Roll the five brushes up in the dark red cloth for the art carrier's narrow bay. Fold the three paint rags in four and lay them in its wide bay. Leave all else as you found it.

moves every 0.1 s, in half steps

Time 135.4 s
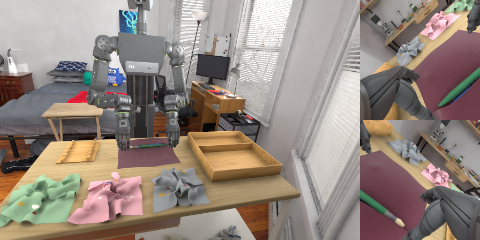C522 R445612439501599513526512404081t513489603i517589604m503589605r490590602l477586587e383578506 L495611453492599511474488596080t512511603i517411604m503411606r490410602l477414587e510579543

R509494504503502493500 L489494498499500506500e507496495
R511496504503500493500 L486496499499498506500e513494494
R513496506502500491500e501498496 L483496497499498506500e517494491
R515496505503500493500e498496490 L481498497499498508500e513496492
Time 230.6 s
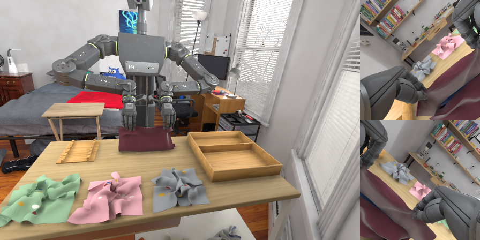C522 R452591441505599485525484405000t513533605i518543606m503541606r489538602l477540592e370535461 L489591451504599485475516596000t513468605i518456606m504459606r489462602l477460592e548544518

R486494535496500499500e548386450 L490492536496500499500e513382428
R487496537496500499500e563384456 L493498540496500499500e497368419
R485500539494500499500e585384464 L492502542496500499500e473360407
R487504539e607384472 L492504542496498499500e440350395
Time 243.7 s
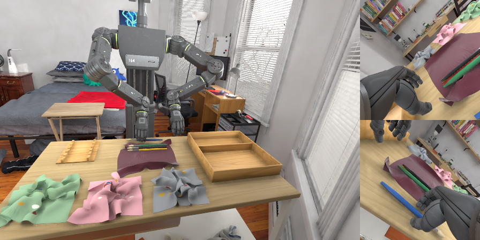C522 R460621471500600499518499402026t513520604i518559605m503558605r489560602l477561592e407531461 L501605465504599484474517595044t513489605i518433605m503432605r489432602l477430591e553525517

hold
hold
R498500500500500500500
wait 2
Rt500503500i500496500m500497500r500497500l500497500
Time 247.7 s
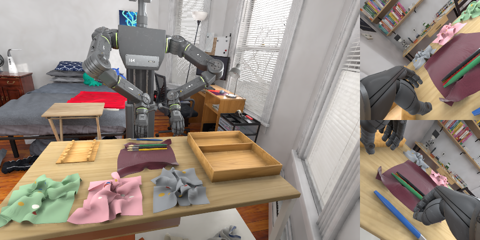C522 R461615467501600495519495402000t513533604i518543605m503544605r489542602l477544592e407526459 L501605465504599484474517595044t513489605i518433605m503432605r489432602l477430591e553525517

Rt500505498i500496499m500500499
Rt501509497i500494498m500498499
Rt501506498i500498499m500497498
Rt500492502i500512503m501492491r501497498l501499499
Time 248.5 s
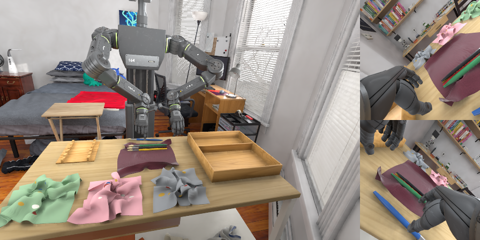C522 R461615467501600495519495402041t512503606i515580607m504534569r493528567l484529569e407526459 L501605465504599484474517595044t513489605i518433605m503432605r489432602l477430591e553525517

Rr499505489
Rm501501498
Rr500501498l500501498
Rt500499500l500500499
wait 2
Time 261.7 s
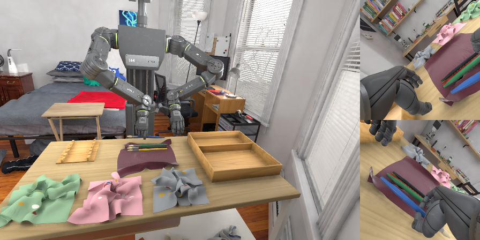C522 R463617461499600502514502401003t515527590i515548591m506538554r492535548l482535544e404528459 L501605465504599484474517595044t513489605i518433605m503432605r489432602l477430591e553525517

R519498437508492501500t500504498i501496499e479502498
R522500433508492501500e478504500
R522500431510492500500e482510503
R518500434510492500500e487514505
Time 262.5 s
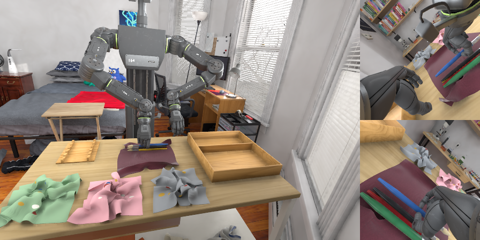C522 R469618442497599513522513403003t514527590i516548592m506538554r492535548l482535544e400531460 L501605465504599484474517595044t513489605i518433605m503432605r489432602l477430591e553525517

R507518474508496501500
R505518485
R501520492504498501500
R500520498
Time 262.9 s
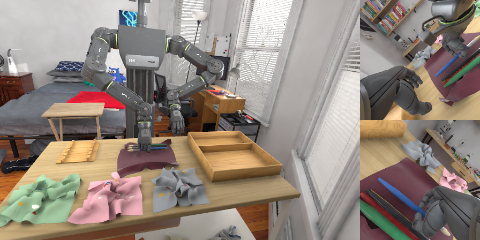C522 R470622439496599517524517404003t514527590i516548592m506538554r492535548l482535544e403532461 L501605465504599484474517595044t513489605i518433605m503432605r489432602l477430591e553525517

R498518498
R498514500
R498512500
R498508502500500500500
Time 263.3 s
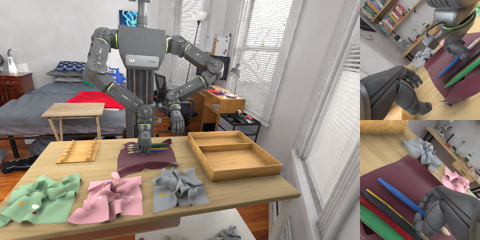C522 R470624439496598517524518404003t514527590i516548592m506538554r492535548l482535544e404534462 L501605465504599484474517595044t513489605i518433605m503432605r489432602l477430591e553525517

hold
hold
hold
hold
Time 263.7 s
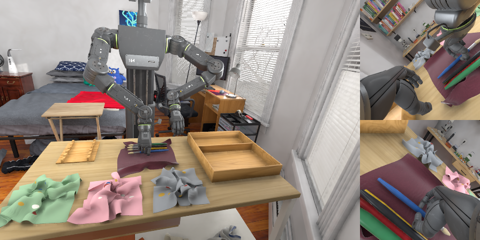C522 R470625439496598517524518404003t514527590i516548592m506538554r492535548l482535544e404534463 L501605465504599484474517595044t513489605i518433605m503432605r489432602l477430591e553525517

R498498498t500503499i500497498
R500498498t500501500i500499500
R499498496t500499500i500501500
R499498496t500498500i500502500
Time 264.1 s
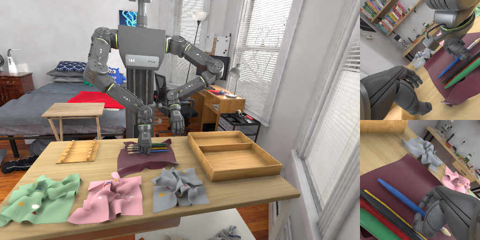C522 R470625438496598517524518404004t514526591i516549592m506538554r492535548l482535544e404534463 L501605465504599484474517595044t513489605i518433605m503432605r489432602l477430591e553525517

Ri500502500
Rt500497500i500503500
Ri500504500m500500501r500500501l500500501
hold
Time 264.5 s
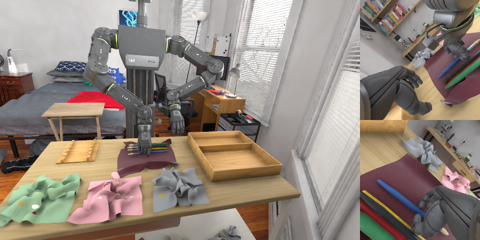C522 R470624438496598517524518404009t514523590i516553592m505538554r492535549l482535544e404534463 L501605465504599484474517595044t513489605i518433605m503432605r489432602l477430591e553525517

R498498502
hold
hold
R498490500t500499500 L494500501498500500500t500499500i500501500m500501500r500501500l500502500
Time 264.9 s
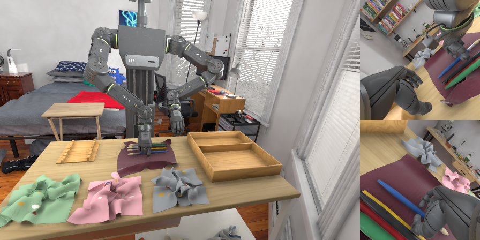C522 R470624438496598517524518404010t514523590i516554592m505538555r492535549l482535545e404534463 L501605465504599484474517595044t513489605i518433605m503433605r489432602l477430591e553525517

R498482500498500500500 L490500500t500496500i500502500r500503500l500503500
R498472498496500499500 L482502499494502503500t501486498i500507499m500503499
R496470499493500497500t500501500i499501500m500499503r500500502l500499502 L475504497493502505500t500497500i500501500m500501500
R491470504489500496500t500502500m500499504r500500503 L467508496489502508500t501488498i500507500m500505500
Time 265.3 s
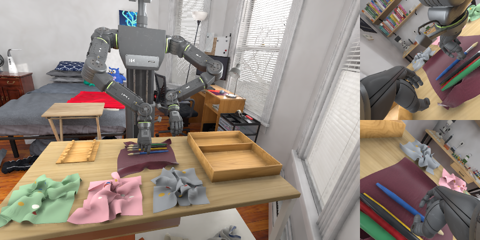C522 R470620437496599515524515404010t514523590i515554592m505537556r492535550l482534546e403532461 L499606464502598481475519595033t513481604i518436605m503435605r490434602l477433591e552526517

R484472511486500492500m500500505l500500502e472486489 L458508496488502510500t499505501i500498501m500501501
R471474522481500487500t501501500m500500504r499500502l500500501e453490490 L454510494488502510500
R461476532476500480500m500500503l500500501e438498495 L450510495486504513500
R451478542471500475500m500500502r500500502l500500501e423508502 L450512493486504511500i500499500m500499500
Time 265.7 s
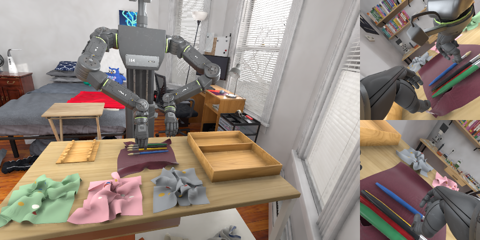C522 R466616440504600503524502403009t515524590i515555592m505537561r491535553l481534547e396530460 L491608463496596474474524594036t512485605i518435606m503436606r490435602l477433591e549531516

R444478547469498473500l500500501 L448512493484504511500
R440480552468496471500l500500501 L452510493486504511500
R440480550468496471500m500500501r500499501 L454510494486504511500
R444484549470494471500r500499501l501499502 L460508495488504510500e478522492
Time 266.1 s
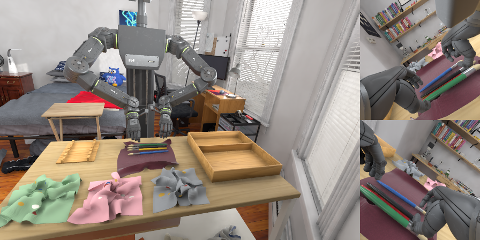C522 R457613447519597486525481405009t515524590i515555592m506537562r492534555l481534549e382533462 L483610461490594466475530592037t512485605i518435606m503435606r490435602l477433591e545536515

R451486544473494475500r500499501 L465508496490504510500e478518490
R462492536480496479500l501500501e441528531 L473506497
R472494526485496486500l500500501e455524529 L480504500495502505500
R484498515490498492500 L490502500
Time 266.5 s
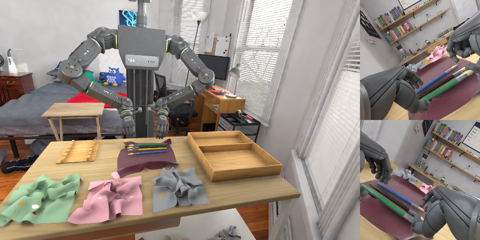C522 R451611452531592476524468408009t515524590i515555592m506537562r492534555l482533550e372538466 L479611460485592463475533591037t512485605i518435606m503435606r490435602l477433591e542538513

hold
hold
Rl500500499
hold
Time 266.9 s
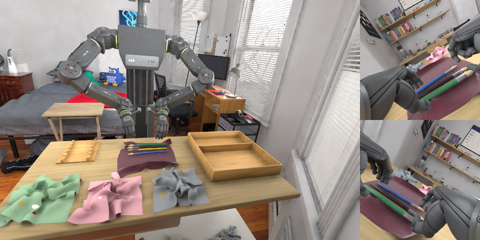C522 R451611453532591475524466409009t515524590i515555592m506537562r492534555l482533550e370539468 L479611460485591462475534591037t512485605i518435606m503435606r490435602l477433591e541539514

R498498502
hold
Rt500499501i500501502m500500501
Rt500494507i499509509m499501511r500500503l501499501
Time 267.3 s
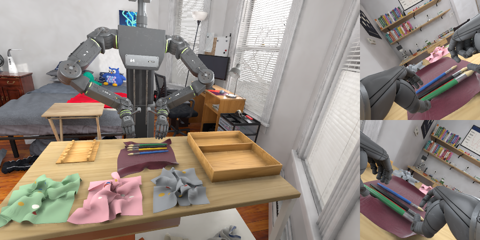C522 R451611453532591475524466409010t515524591i514556593m505537563r492534555l482533550e370539468 L479611460485591462475534591037t512485605i518435606m503435606r490435602l477433591e541539514

Rt500481514i500522514m498511529r499502524l501498514
Rt500472512i502529509m498536539r497525544l499510534
Rt499473505i504524502m499545530r497549541l494538538
Rt498483499m500540513r499549522l493555521
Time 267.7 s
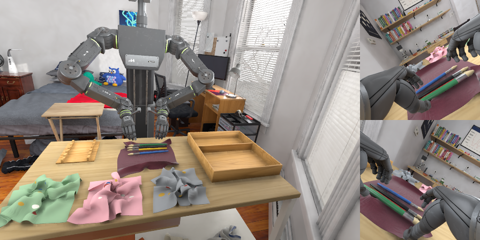C522 R451611453532591475524466409074t514494604i517587605m503574605r489566603l479554590e370539468 L479611460485591462475534591037t512485605i518435606m503435606r490435602l477433591e541539514

Rm500522501r500532504l494544502
Rm500510499r501515498l500520495
Rr500507499l501507496
Rr500504499
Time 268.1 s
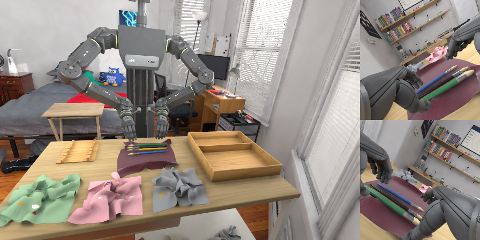C522 R451611453532591475524466409081t513490603i517590604m503589605r490589602l477586587e370539468 L479611460485591462475534591037t512485605i518435606m503435606r490435602l477433591e541539514

hold
hold
hold
hold
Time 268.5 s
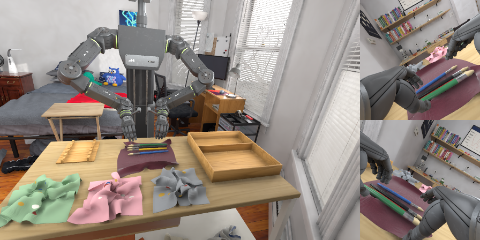C522 R451611453532591475524466409081t513490603i517590604m503589605r490590602l477587586e370539468 L479611460485591462475534591037t512485605i518435606m503435606r490435602l477433591e541539514

hold
hold
hold
hold
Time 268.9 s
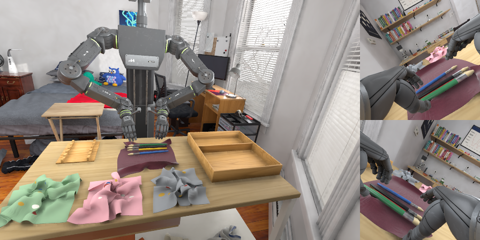C522 R451611453532591475524466409081t513490603i517590604m503589605r490590602l477587586e370539468 L479611460485591462475534591037t512485605i518435606m503435606r490435602l477433591e541539514

hold
hold
hold
hold
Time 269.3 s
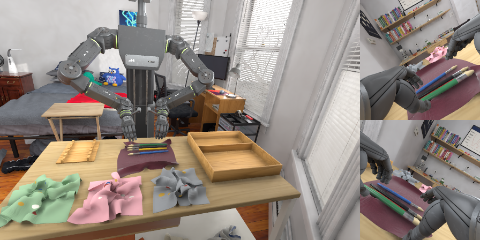C522 R451611453532591475524466409081t513490603i517590604m503589605r490590602l477587586e370539468 L479611460485591462475534591037t512485605i518435606m503435606r490435602l477433591e541539514

hold
R502500498502500502500 L500500498502500500500t500504500i500496500m500497500r500497500l500497500
R503500493506500501500 L503500493504500501500t500510500i500491500m500491500r500491500l500491500
R507502484511500502500 L505500485511500502500t500515500i500486500m500486500r500486500l500487498
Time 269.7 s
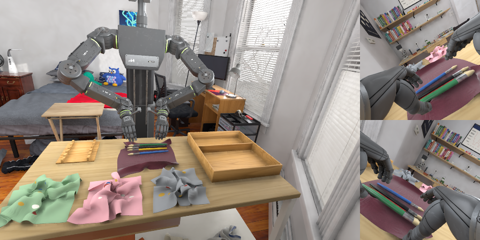C522 R451611452531592476524468408081t513490603i517590604m503589605r490590602l477587586e370538468 L479611459485592463475532591049t512491605i518429606m503430606r489429602l476426592e541538513

R510502478517500503500 L510502478517500503500t500517500i500484500m500483500r500485500l500487496
R515502471521500506500 L511502472521500506500t501517498i500487499m500483499r500487500l500489495
R516502466526500507500 L514504467524500508500i500491498l500492496
R516504466526500507500 L514504465526500507500i500495499r500494500
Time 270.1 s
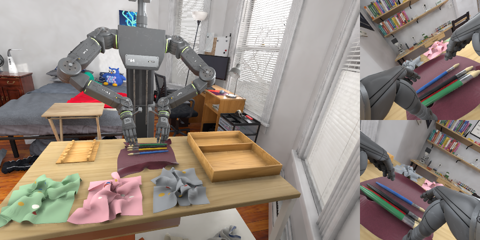C522 R453612447528595488525480405081t513490603i517590604m503589605r490590602l477587586e372536465 L481612455482595475474520594080t513510603i518413605m503411605r489414602l476413586e542535511

R514504467526500507500 L512504467528500507500r500496500
R511506473526500507500e524470477 L509506472525500505500i500499500e495468471
R508506478523500506500 L506506479523500506500
R507508484521500506500 L505508485521500506500
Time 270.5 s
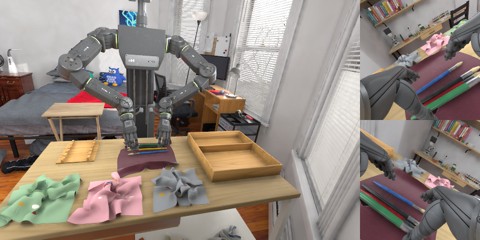C522 R455613443525597502526495404081t513490603i517590604m503589605r490590602l477587586e375531462 L482613451478597489474505596080t513511603i518411604m503410605r489410602l476412586e542530507

R504512489521500504500 L504510489521500506500
R502514491519500505500 L503514493519500505500
R501516496519500505500 L501516494517500505500
R501516496515500505500 L499516496515500503500
